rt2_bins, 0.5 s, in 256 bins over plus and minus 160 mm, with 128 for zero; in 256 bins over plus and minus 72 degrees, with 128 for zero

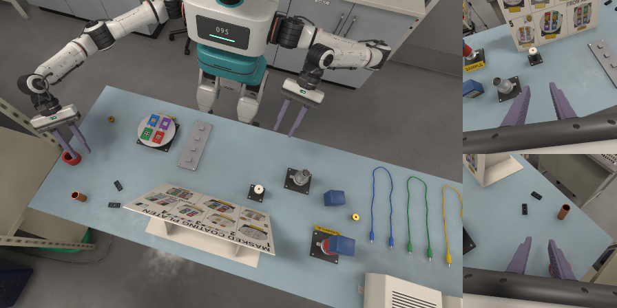R 692 -365 96, 42 40 -82, 69 -72 0, 38. L 411 319 191, 57 -10 -82, -18 -98 0, 44. Base. Camera 869 239 910, -39 -8 -92, -31 95 4

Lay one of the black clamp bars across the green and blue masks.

0 128 128 128 128 128 128 180 128 128 128 128 128 128 168 128 128 147
